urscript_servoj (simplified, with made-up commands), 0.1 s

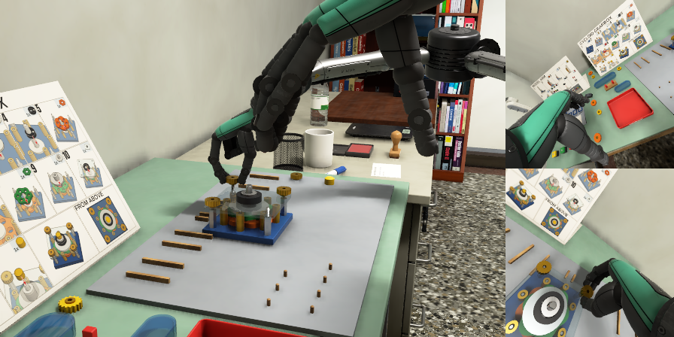R joints 120 56 -107 93 -110 57 -129, 662 -276 86, 0 2 -100, 99 -10 0, 18, tips 15 29 125, 24 62 125, 5 62 125, -10 42 56, -22 42 51. L joints 114 82 -51 126 93 -100 43, 423 292 307, 0 0 -100, -100 0 0, 96, tips 15 12 123, 21 -106 124, 4 -106 125, -13 -107 122, -28 -104 102. Torso joints 130. Base. Camera 401 732 408, 21 -94 -28, -98 -22 1
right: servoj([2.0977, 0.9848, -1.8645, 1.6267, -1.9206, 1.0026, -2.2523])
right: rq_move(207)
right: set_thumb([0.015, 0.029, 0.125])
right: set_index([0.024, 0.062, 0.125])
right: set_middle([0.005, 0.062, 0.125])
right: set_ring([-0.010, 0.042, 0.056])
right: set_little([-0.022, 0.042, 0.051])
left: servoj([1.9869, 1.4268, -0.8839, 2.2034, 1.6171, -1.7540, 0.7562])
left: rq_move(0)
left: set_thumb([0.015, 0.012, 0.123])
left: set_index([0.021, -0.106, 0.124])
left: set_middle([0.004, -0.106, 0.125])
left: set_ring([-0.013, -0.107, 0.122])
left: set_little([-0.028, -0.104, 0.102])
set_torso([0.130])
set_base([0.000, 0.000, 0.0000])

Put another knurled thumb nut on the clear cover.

right: servoj([2.0940, 0.9806, -1.8681, 1.6267, -1.9244, 1.0033, -2.2569])
right: rq_move(246)
right: set_thumb([0.017, 0.047, 0.119])
right: set_index([0.022, 0.053, 0.123])
right: set_middle([0.006, 0.054, 0.122])
right: set_ring([-0.010, 0.042, 0.057])
right: set_little([-0.021, 0.042, 0.051])
set_base([0.000, 0.000, 0.0002])
